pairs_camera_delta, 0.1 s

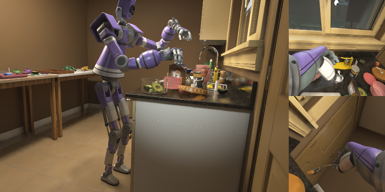R 193 -172 1013, 9 81 -59, 20 -59 -78, 0, tips 15 40 124, 21 50 126, 4 49 124, -12 49 120. L 333 -468 1556, -11 89 -44, -99 -7 12, 44, tips 15 -17 124, 24 -77 126, 6 -76 125, -10 -40 66. Base. Camera 1099, 4 -98 -19

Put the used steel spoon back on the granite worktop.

R: position x=+4 y=+19 z=-20 rotation rx=-0.4 ry=+2.8 rz=+1.0 thumb thumb_x=+4 thumb_y=+10 thumb_z=-4 index index_x=+0 index_y=-8 index_z=-3 middle middle_x=+0 middle_y=-2 middle_z=-1 ring ring_x=+0 ring_y=+1 ring_z=+1 | L: position x=+0 y=+0 z=+0 grip=-1 thumb thumb_x=+0 thumb_y=+0 thumb_z=+0 index index_x=+0 index_y=+0 index_z=+0 middle middle_x=+0 middle_y=-1 middle_z=+0 ring ring_x=+0 ring_y=+0 ring_z=+0 | base forward=+0 left=+0 turn_left=+0.0
